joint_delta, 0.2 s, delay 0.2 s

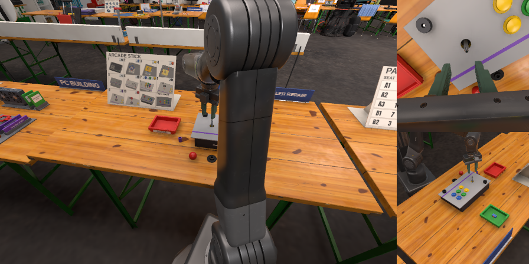R joints -41 27 80 0 74 54, 464 266 136, 0 0 -100, -22 -98 0, 38. Torso joints 380. Base. Camera -94 39 569, 67 33 -67, 45 -90 0

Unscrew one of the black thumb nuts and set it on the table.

R508562404500532937500
